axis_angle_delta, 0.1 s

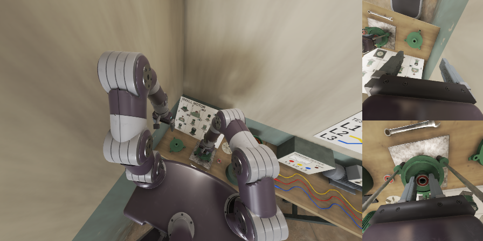R 364 -12 79, 1 0 -100, 9 100 0, 33. L 318 262 333, 0 0 -100, 0 100 0, 94. Base. Camera 4 28 942, 52 22 -82, 38 -92 0

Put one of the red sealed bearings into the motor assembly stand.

right position: -0.1 0.0 -0.7; rotation: 0.03 0.89 -0.46 0.3; gripper: 2.2
left position: 0.2 0.0 0.0; rotation: 0.37 0.93 -0.03 0.1
base: 0.0 0.0 0.0
